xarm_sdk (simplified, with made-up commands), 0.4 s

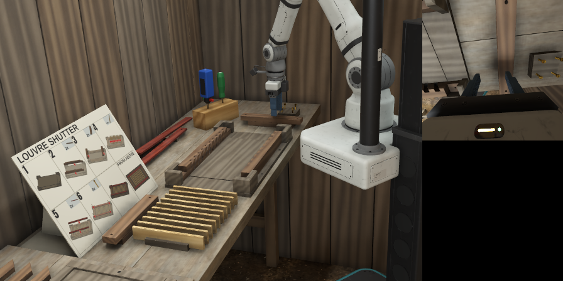R 511 -1 78, 0 0 -100, 55 -84 0, 57. Base. Camera -1087 1289 769, 79 -49 -36, -55 -83 -7
arm.set_servo_cartesian([510.6, -1.4, 77.9, -179.9, 0.0, 33.3])
arm.set_gripper_position(439)
base.move(0.0, 0.0, 0.0)

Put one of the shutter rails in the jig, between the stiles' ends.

arm.set_servo_cartesian([527.6, -33.9, 78.3, -179.9, 0.0, 32.3])
